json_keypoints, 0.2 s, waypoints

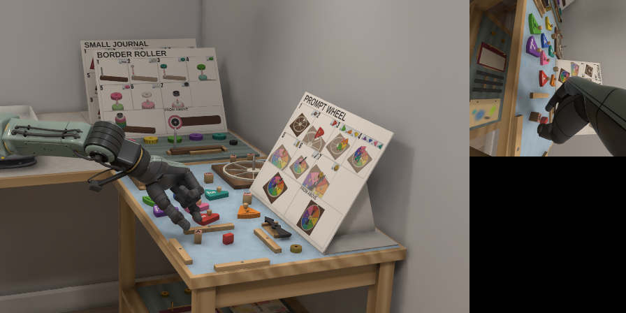R 582 -241 55, 50 -43 -75, 65 76 0, 19, tips 19 30 149, 20 83 150, 8 52 89, -13 48 80. Base. Camera 226 -1812 690, 27 92 -29, 96 -27 4
{"arm": {"points": [522.2, -189.0, 144.7, 569.7, -255.3, 54.6, 595.0, -226.0, 54.7], "thumb": [19.2, 29.5, 148.6], "index": [19.8, 82.7, 150.2], "middle": [8.3, 52.1, 89.4], "ring": [-13.4, 48.5, 79.7]}, "base": [0.0, 0.0, 0.000]}

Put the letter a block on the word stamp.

{"arm": {"points": [512.7, -198.6, 144.1, 569.3, -256.5, 53.5, 589.5, -223.9, 53.4], "thumb": [19.4, 29.5, 148.6], "index": [19.5, 82.9, 150.2], "middle": [8.2, 51.4, 88.5], "ring": [-13.4, 48.5, 79.8]}, "base": [-0.6, 0.0, 0.000]}
